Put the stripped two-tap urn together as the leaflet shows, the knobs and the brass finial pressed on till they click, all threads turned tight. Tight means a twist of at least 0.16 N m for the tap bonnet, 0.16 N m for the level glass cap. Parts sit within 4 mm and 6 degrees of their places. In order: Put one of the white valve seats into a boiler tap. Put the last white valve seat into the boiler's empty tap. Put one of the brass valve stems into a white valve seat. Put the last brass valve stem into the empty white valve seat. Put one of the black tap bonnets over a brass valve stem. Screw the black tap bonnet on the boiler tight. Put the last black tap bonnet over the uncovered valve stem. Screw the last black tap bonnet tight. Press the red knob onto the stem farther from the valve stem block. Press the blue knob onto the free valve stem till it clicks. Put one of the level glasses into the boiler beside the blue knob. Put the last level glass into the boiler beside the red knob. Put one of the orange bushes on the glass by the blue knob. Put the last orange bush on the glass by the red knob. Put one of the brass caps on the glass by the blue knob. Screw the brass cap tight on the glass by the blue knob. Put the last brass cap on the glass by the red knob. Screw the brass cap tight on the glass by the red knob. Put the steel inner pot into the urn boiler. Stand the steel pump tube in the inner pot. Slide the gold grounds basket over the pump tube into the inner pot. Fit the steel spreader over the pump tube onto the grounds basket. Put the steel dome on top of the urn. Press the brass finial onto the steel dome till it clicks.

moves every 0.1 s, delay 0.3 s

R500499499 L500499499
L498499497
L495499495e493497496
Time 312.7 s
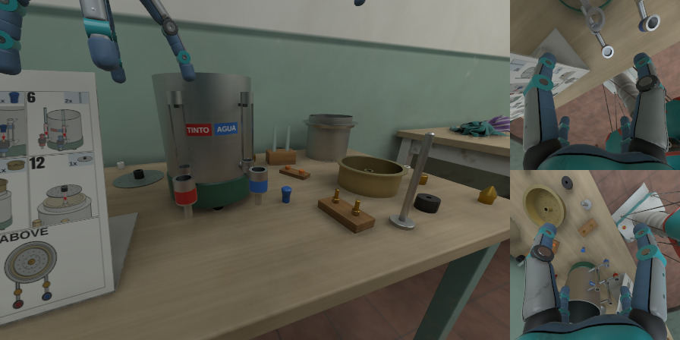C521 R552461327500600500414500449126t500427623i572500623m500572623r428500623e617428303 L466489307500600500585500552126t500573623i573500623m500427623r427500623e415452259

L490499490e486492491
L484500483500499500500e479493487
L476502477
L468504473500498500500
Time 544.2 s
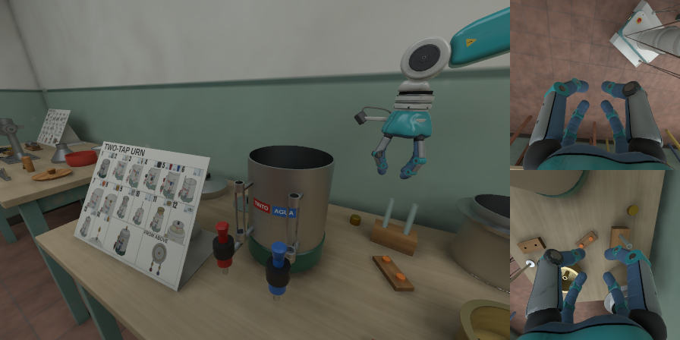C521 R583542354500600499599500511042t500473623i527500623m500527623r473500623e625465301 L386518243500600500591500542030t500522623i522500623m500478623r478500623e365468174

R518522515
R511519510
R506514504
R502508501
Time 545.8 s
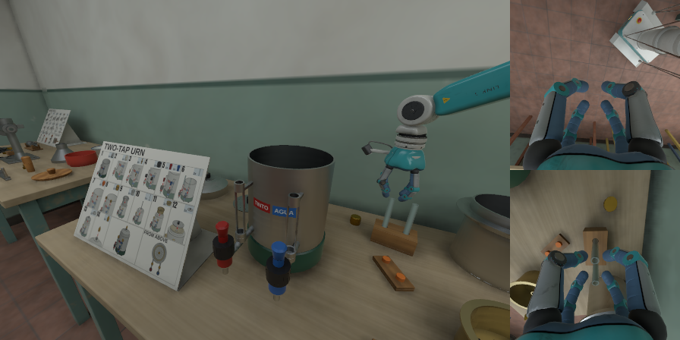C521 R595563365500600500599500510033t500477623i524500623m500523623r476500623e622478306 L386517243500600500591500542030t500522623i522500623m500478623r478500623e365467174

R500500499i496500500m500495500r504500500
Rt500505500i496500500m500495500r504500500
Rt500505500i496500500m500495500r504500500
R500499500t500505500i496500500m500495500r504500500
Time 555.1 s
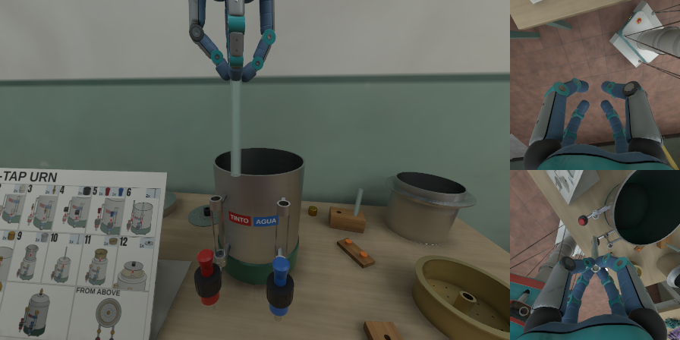C521 R498490316499600500599501513007t500491622i510500622m500511623r490500622e566451332 L389513247500600500591500541030t500522623i522500623m500478623r478500623e368464178

Ri467503472r534503471 L501499500 B499471468
Ri467503472r534503471 B498470477
Ri467503472r534503471 L500499499 B498469490
Ri467503472m500461460r534503471 B498468494
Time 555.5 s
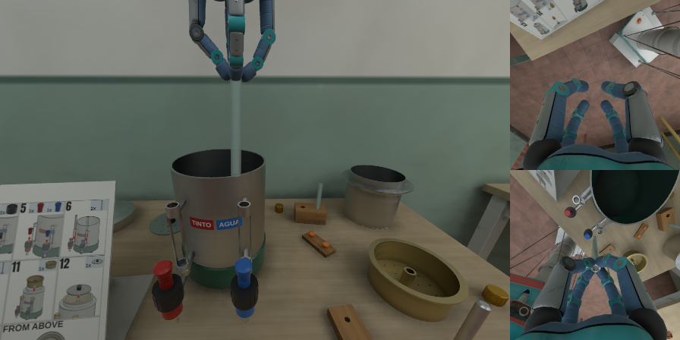C520 R496494309499600500599501514007t500491622i510500622m500511623r490500622e564454326 L388517240500600500591500542030t500522623i522500623m500478623r478500623e367467171

Ri467503472r534503471
Ri467503472r534503471
Ri467503472r534503471 L500499499
Ri467503472r534503471
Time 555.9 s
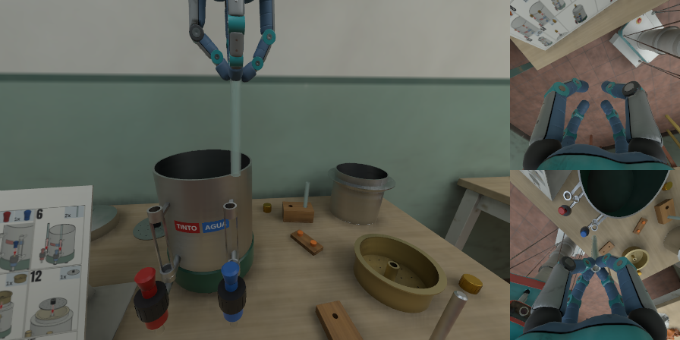C521 R495495311499600500599500515007t500491622i510500622m500511623r490500622e564455328 L389518239500600500590500543030t500522623i522500623m500478623r478500623e369468170

Ri467503472r533503471
Ri467503472r533503471
Ri467503472r533503471
Ri467503472r533503472
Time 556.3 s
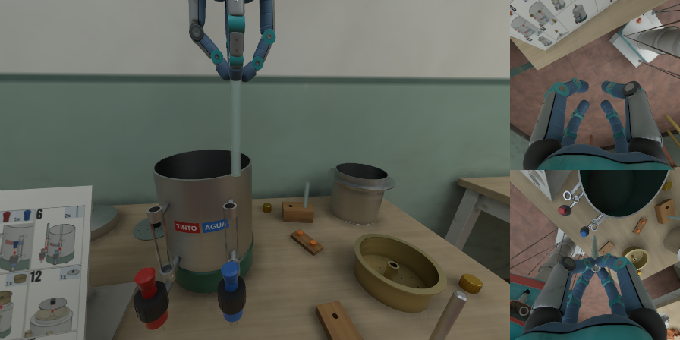C521 R495495311499600500599500515007t500491622i510500622m500511623r490500622e564455328 L389518239500600500590500543030t500522623i522500623m500478623r478500623e369468170

Ri467503472r533503472
Ri467503472r533503472 B500500500
R500497499500503500500i467503473r533503472
R499496500500507500500i467503473r533503472
R501494498500514500500i467503473r533503472 L501498500
R500492497500522500500i467503473r533503472
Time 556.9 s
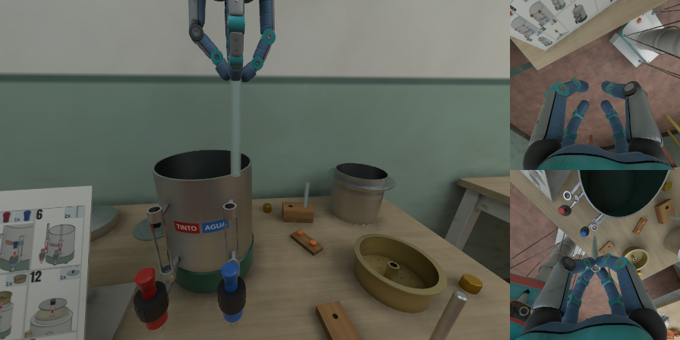C521 R494494311499600500599501515007t500491622i510500622m500511623r490500622e563455329 L388518239500600500590500544030t500522623i522500623m500478623r478500623e369468170

R496493498500530500500i467503473r533503472 L501499499
R493495499500537500500i467503473r533503472
R494496500500543500500i467503473r533503472
R496496501500547500500i467503473r533503472 L501498498
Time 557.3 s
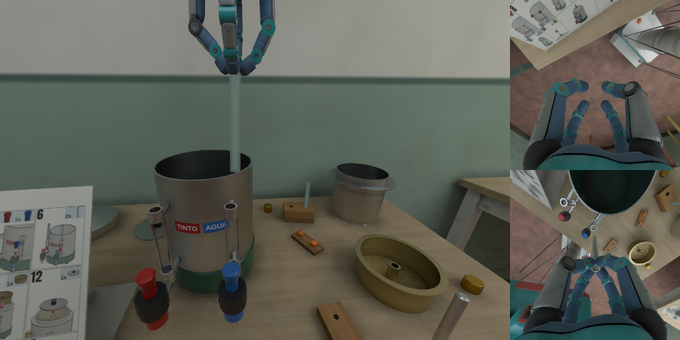C521 R495492310499600500600501494007t500491622i510500622m500511623r490500622e563453328 L389517239500600500590500543030t500522623i522500623m500478623r478500623e368468170

R497496501500548500500i467503473r533503472 L501498497
R499496503500548500500i467503472m500461459r533503472
R502497504500548500500i467503472r533503472
R504498505500548500500i467503472r533503472
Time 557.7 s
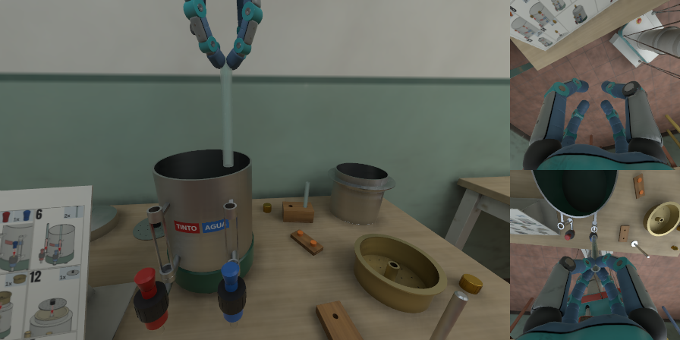C521 R492491311500600500577501436007t500491622i510500622m500511623r490500622e562449326 L389518239500600500590500543030t500522623i522500623m500478623r478500623e369468170

R505500504500547500500i467503472r533503472e507490496
R504501503500545500500i467504472r533503472
R503503502500541500500t500528476i467504472r533503472
R502505501500535500500i467504472r533504472
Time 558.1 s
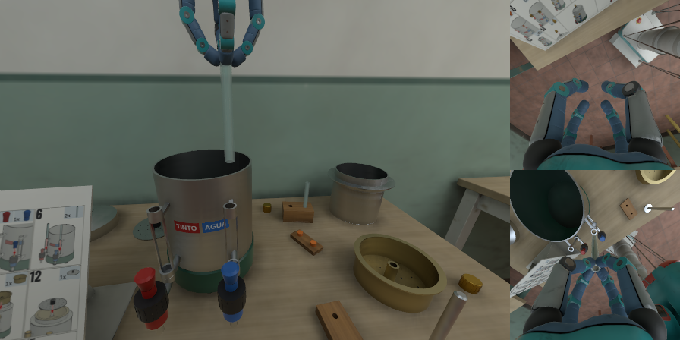C521 R493490313500600500514500401007t500491622i510500622m500511622r490500622e563445325 L389518239500600500590500543030t500522623i522500623m500478623r478500623e369468170

R502506500500529500500i467504472r533504472
R501506499500521500500i467504472r533504472
R500506499500512500500i467504472r533504472
R500506499500505500500i467504473r533504473
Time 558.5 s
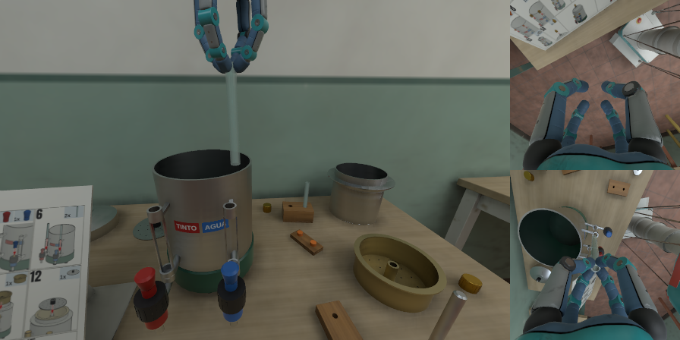C521 R494492314500600500453500412007t500491622i510500622m500511622r490500622e565442324 L389518239500600500590500543030t500522623i522500623m500478623r478500623e369468170

R500504499i467504473r533504473
Ri467504473r533504473
R501499499i467504473r533504473
R501499499i467504473r533504473
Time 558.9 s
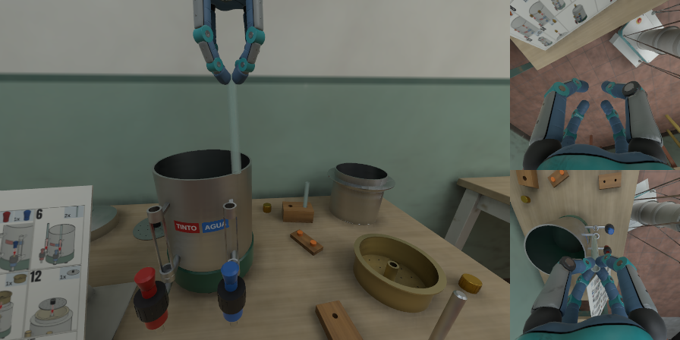C521 R494496314500600500435500424007t500491622i510500622m500511622r490500622e565443324 L389518239500600500590500543030t500522623i522500623m500478623r478500623e369468170

Ri467504473r533504473
Ri467504473r533504473
Ri467504473r533504473
Ri467504473r533504473
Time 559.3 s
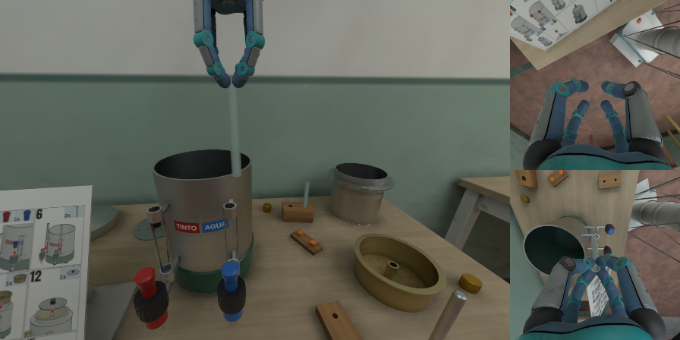C521 R494496314500600500436500424007t500491622i510500622m500511622r490500622e565443324 L389518239500600500590500543030t500522623i522500623m500478623r478500623e369468170

Ri467504473r533504473
R499504499499500500500i467504473r533504473
R498510498499500501500i467504473r533504473
R497516498499500502500i467504473r533504473
R496519498498500502500i467504473r533504473
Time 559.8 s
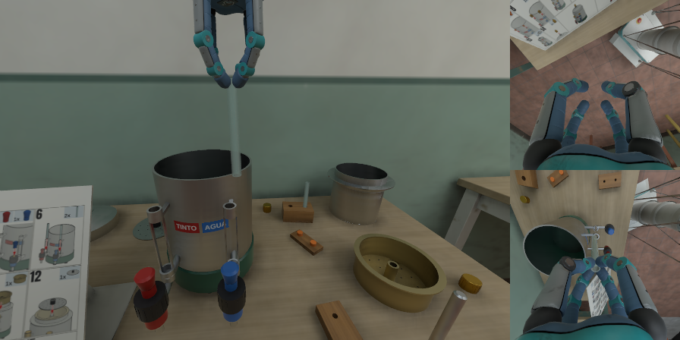C521 R494496314500600500436500423007t500491622i510500622m500511622r490500622e565443324 L389518239500600500590500543030t500522623i522500623m500478623r478500623e369468170

R497516498i467504473r533504473
R498510498i467504473m500461458r533504473
R499504499500500501500i467504473r533504473
Ri467504473r533504473
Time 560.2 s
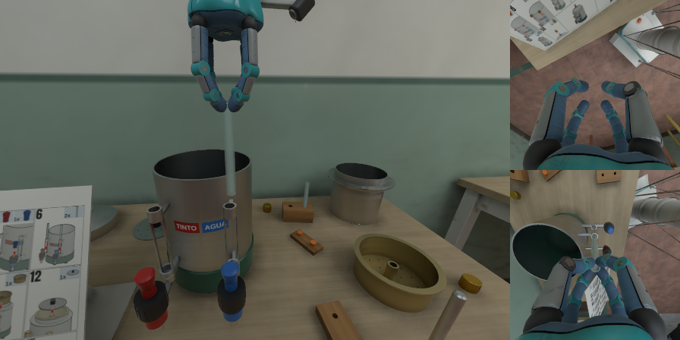C521 R492504313498600497436497424007t500491622i510500622m500511622r490500622e564447326 L389518239500600500590500543030t500522623i522500623m500478623r478500623e369468170

Ri467504473r533504473
Ri467504473r533504473
Ri467504473r533504473
Ri467504473r533504473
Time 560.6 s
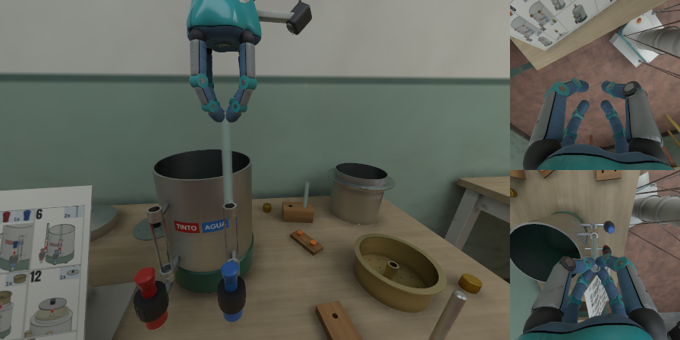C521 R492506313497600497436496423007t500491622i510500622m500511622r490500622e564448326 L389518239500600500590500543030t500522623i522500623m500478623r478500623e369468170

Ri467504473r533504473
Ri467504473r533504473
Ri467504473r533504473
R500501499i467504473r533504473
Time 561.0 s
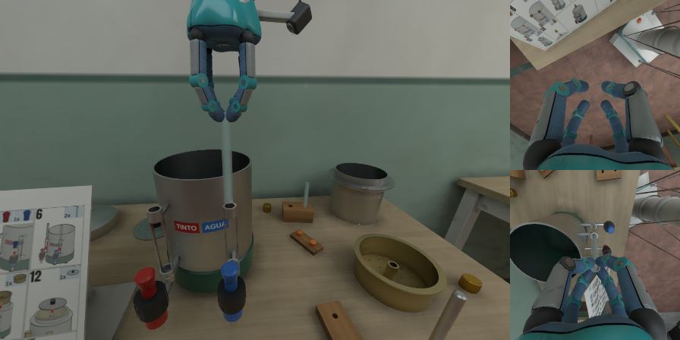C521 R492506313497600497436496423007t500491622i510500622m500511622r490500622e564448326 L389518239500600500590500543030t500522623i522500623m500478623r478500623e369468170

R500503499i467504473r533504473
R501504499i467504473r532504473
R501503499i467504473r532504473
R501502499i467504473r532504473
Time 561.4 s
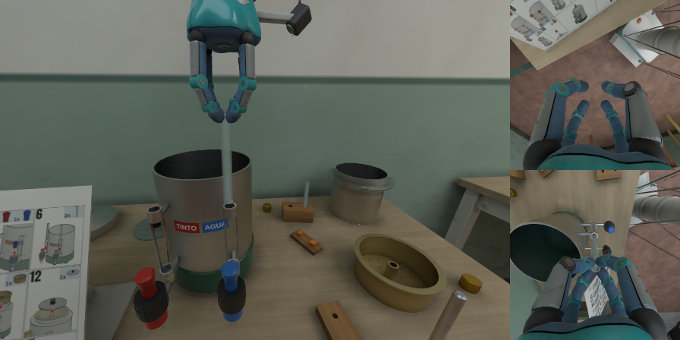C521 R491507313497600497436496423007t500491622i510500622m500511622r490500622e564449326 L389518239500600500590500543030t500522623i522500623m500478623r478500623e369468170

R501502499i467504473r532504473
R501502500i467504473r532504473
R500498500i468504474r532504474
Ri468504474r532504474
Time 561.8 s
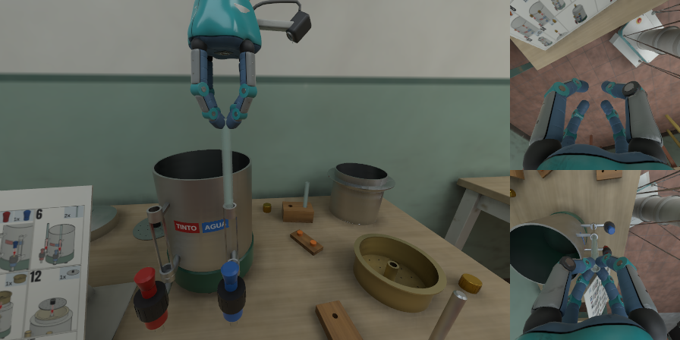C521 R492508313497600497436496423007t500491622i510500622m500511622r490500622e564449327 L389518239500600500590500543030t500522623i522500623m500478623r478500623e369468170

R500499499i467504474r532504474
Ri467504474r532504474
Ri467504474r532504474
Ri467504474r532504474
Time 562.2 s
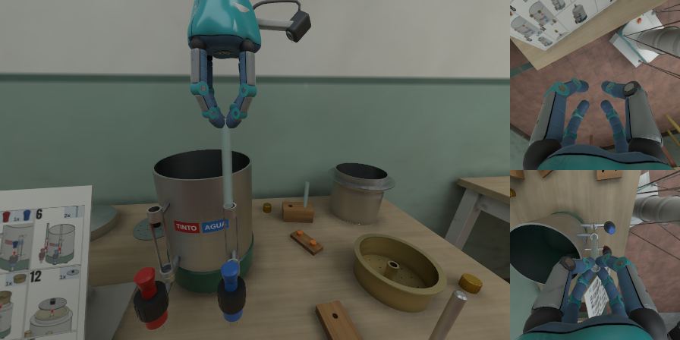C521 R491508313497600497436496423007t500491622i510500622m500511622r490500622e564449327 L389518239500600500590500543030t500522623i522500623m500478623r478500623e369468170

Ri467504473r532504474
R501497500i467505473r532505474
Ri467505473r532505474
R501497499i467505473r532505474
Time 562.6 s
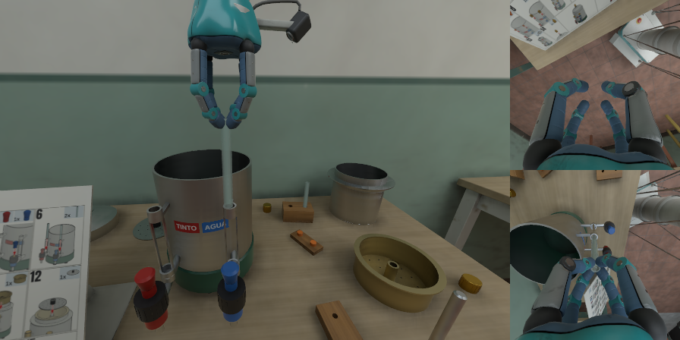C521 R492508313497600497436496423007t500491622i510500622m500511622r490500622e564449327 L389518239500600500590500543030t500522623i522500623m500478623r478500623e369468170

Ri467505473r532505474
Ri467505473r532505474
R501500500i467505473r532505474
Ri467505473r532505474
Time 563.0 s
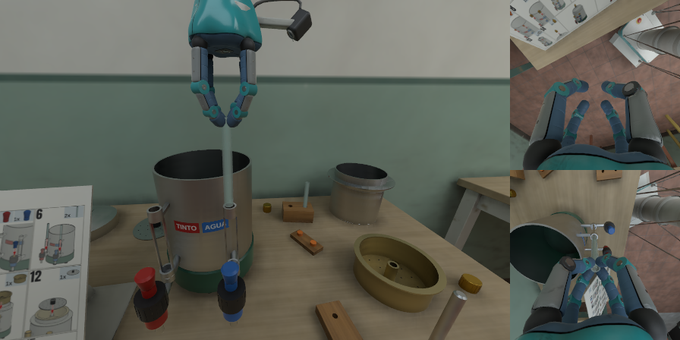C521 R492508313497600497436496423007t500491622i510500622m500511622r490500622e564449327 L389518239500600500590500543030t500522623i522500623m500478623r478500623e369468170

R500501499i467505473r532505474
R500501499i468505473r532505474
R500502499i468505473r532505474
R501503500i468505473r532505474
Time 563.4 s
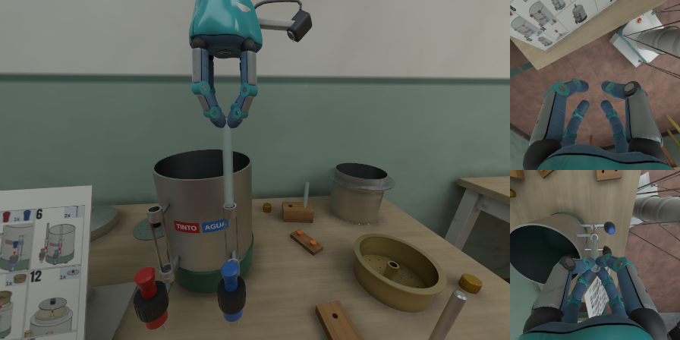C521 R492508313497600497436496423007t500491622i510500622m500511622r490500622e564449327 L389518239500600500590500543030t500522623i522500623m500478623r478500623e369468170

R501498500i468505474r532505474
Ri468505474r532505474
R500499499i468505474r532505474
Ri468505474r532505474
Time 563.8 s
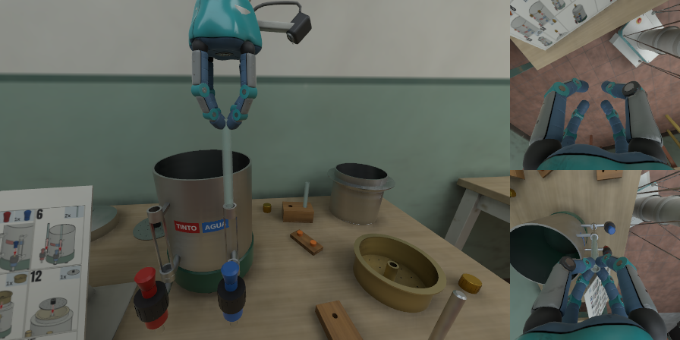C521 R492508313497600497436496423007t500491622i510500622m500511622r490500622e564450327 L389518239500600500590500543030t500522623i522500623m500478623r478500623e369468170

Ri468505474r532505474
Ri468505474r532505474
Ri468505474r532505474
R500497500i468505474r532505475
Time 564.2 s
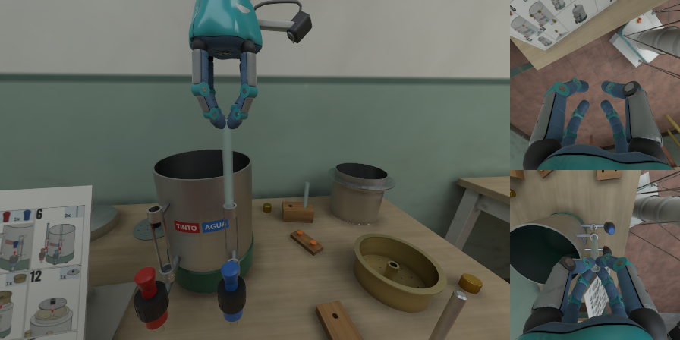C521 R492508313497600497436496423007t500491622i510500622m500511622r490500622e564450327 L389518239500600500590500543030t500522623i522500623m500478623r478500623e369468170

R501496500i468505474r532505475
Ri468505474r532505474
Ri468505474r532505474
Ri468505474r532505474
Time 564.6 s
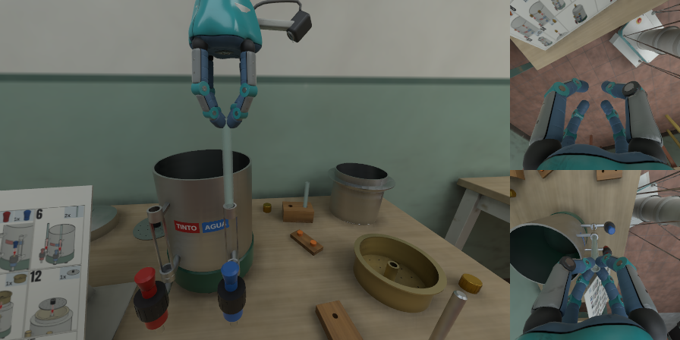C521 R492508313497600497436496423007t500491622i510500622m500511622r490500622e564449327 L389518239500600500590500543030t500522623i522500623m500478623r478500623e369468170

R501500499i468505474r532505474
Ri468505474r532505474
R501501500i468505474r532505474
R500501500i468505474r532505474
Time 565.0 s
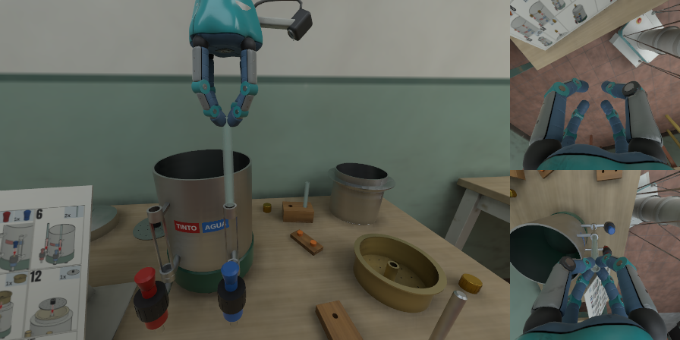C521 R492508313497600497436496423007t500491622i510500622m500511622r490500622e564449327 L389518239500600500590500543030t500522623i522500623m500478623r478500623e369468170

R500502499i468505474r532505474
R500502499i468505474r532505474
R501502499i468505474r532505474
R501503499i468505474r532505474
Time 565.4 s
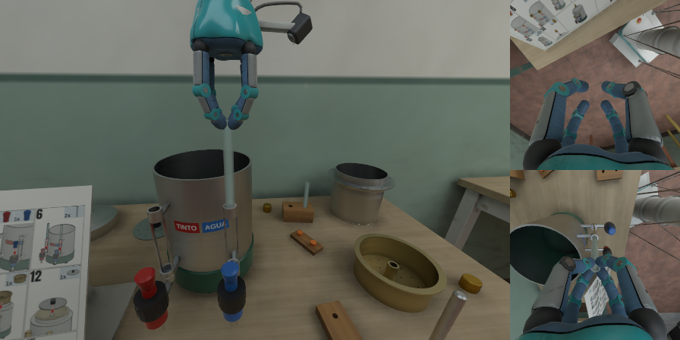C521 R492509313497600497436496423007t500491622i510500622m500511622r490500622e564450327 L389518239500600500590500543030t500522623i522500623m500478623r478500623e369468170

R500503499i468505474r532505474
Ri468505474r532505474
Ri468505474r532505474
Ri468505474r532505474
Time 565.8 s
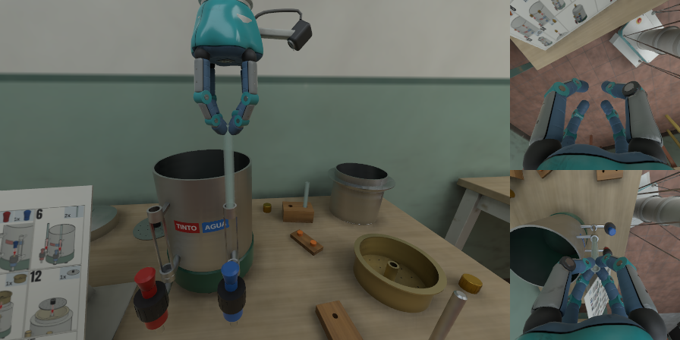C521 R492511313497600497436496424007t500491622i510500622m500511622r490500622e564451327 L389518239500600500590500543030t500522623i522500623m500478623r478500623e369468170

Ri468505474r532505474
R501499500t500526479i465500466m500463465r536500466
R501502500
R501508499
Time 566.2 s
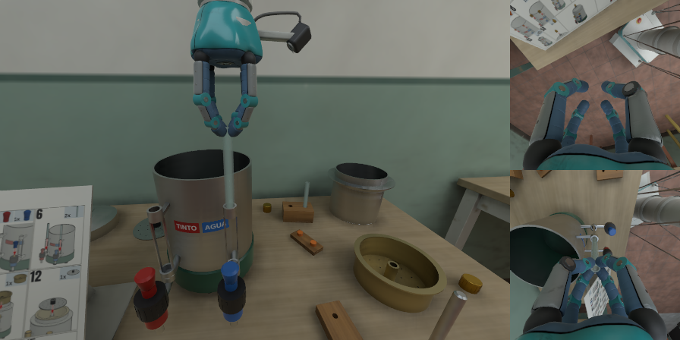C521 R492511313497600497436496423007t500491622i510500622m500511622r490500622e564451327 L389518239500600500590500543030t500522623i522500623m500478623r478500623e369468170

R500515499
R500521499
R500526499
R501529499
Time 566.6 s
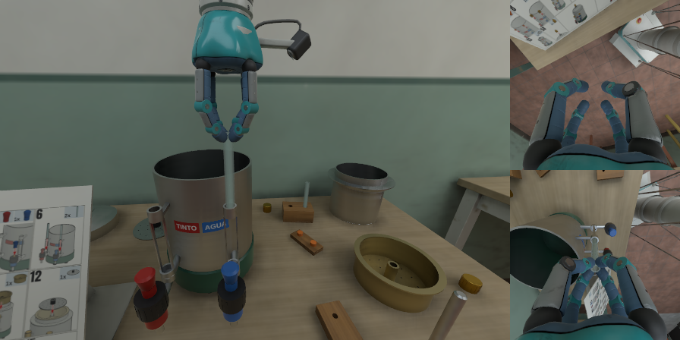C521 R492514313497600497436496423007t500491622i510500622m500511622r490500622e564452327 L389518239500600500590500543030t500522623i522500623m500478623r478500623e369468170

R501527499
R501523499
R500519499
R500514500
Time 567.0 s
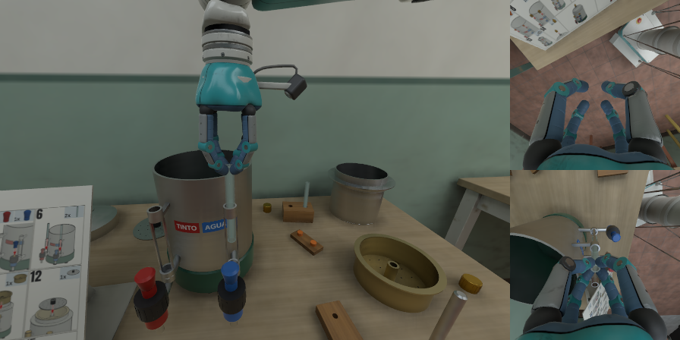C521 R492526313497600497436496423007t500491622i510500622m500511622r490500622e563458329 L389518239500600500590500543030t500522623i522500623m500478623r478500623e369468170

R501509500
R501505499
R501503499
R501502500
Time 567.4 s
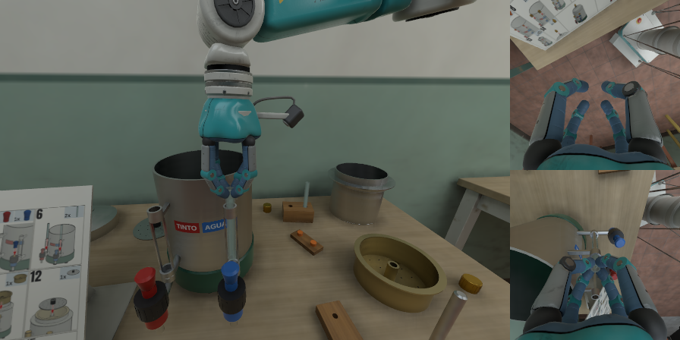C521 R492534313497600497436496423007t500491622i510500622m500511622r490500622e562463330 L389518239500600500590500543030t500522623i522500623m500478623r478500623e369468170

R501502500
R501502499
R501502499
R501502499
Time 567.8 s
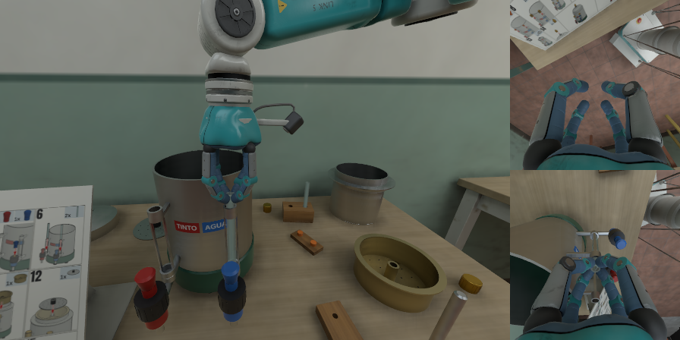C521 R492536313497600497436496423007t500491622i510500622m500511622r490500622e561464330 L389518239500600500590500543030t500522623i522500623m500478623r478500623e369468170

R501503500
R500503500
hold
R501500499
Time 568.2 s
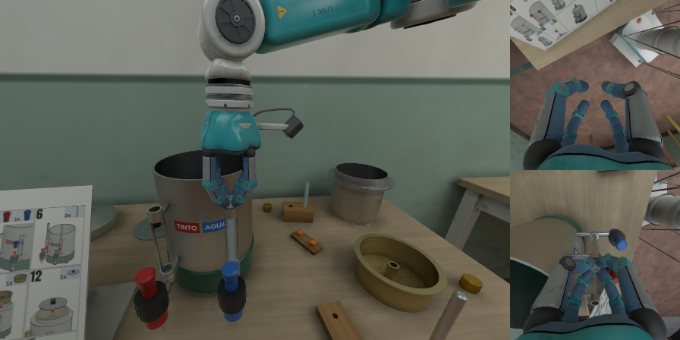C521 R492537313497600497436496423007t500491622i510500622m500511622r490500622e561465330 L389518239500600500590500543030t500522623i522500623m500478623r478500623e369468170

hold
hold
R500499499
hold
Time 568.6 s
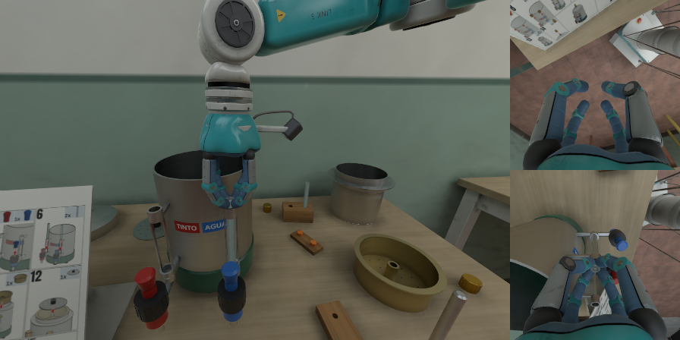C521 R492538313497600497436496423007t500491622i510500622m500511622r490500622e561465330 L389518239500600500590500543030t500522623i522500623m500478623r478500623e369468170

hold
R501499500
R500499499
R500499499
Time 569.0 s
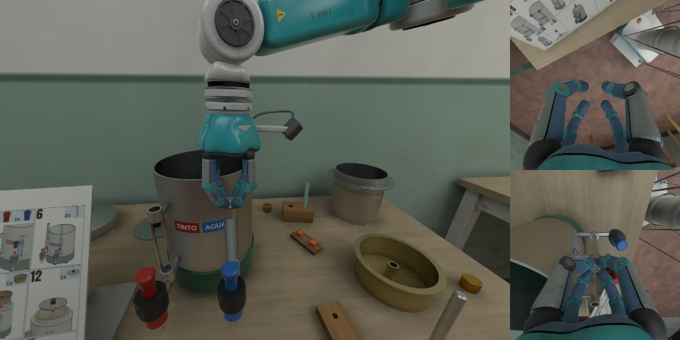C521 R492538313497600497436496423007t500491622i510500622m500511622r490500622e561465330 L389518239500600500590500543030t500522623i522500623m500478623r478500623e369468170

hold
hold
Rt500523483i469500473m500466472r532500472
Rt500510494i485500491m500484491r516500491
